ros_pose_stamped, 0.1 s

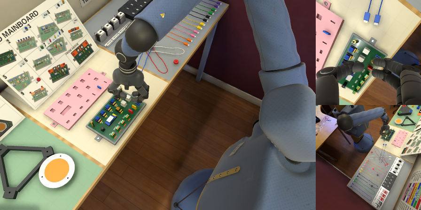R 605 -23 813, 3 4 -100, -86 -51 -5, 18, tips 0 -21 159, 15 19 160, -15 19 160. Base. Camera 235 357 1618, 27 -44 -85, -83 -56 3
pose: {position: {x: 0.6046, y: -0.0228, z: 0.8127}, orientation: {x: -0.869, y: 0.494, z: -0.002, w: 0.026}}
gripper: {position: 0.0182}
thumb: {thumb_x: 0.0000, thumb_y: -0.0215, thumb_z: 0.1595}
index: {index_x: 0.0152, index_y: 0.0193, index_z: 0.1601}
middle: {middle_x: -0.0152, middle_y: 0.0192, middle_z: 0.1597}
base: {forward: 0.0000, left: 0.0000, turn_left: 0.000}

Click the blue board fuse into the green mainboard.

pose: {position: {x: 0.6312, y: -0.0228, z: 0.8181}, orientation: {x: -0.944, y: 0.330, z: 0.011, w: 0.018}}
gripper: {position: 0.0193}
thumb: {thumb_x: 0.0000, thumb_y: -0.0213, thumb_z: 0.1592}
index: {index_x: 0.0152, index_y: 0.0196, index_z: 0.1601}
middle: {middle_x: -0.0152, middle_y: 0.0198, middle_z: 0.1599}
base: {forward: 0.0000, left: -0.0001, turn_left: 0.000}
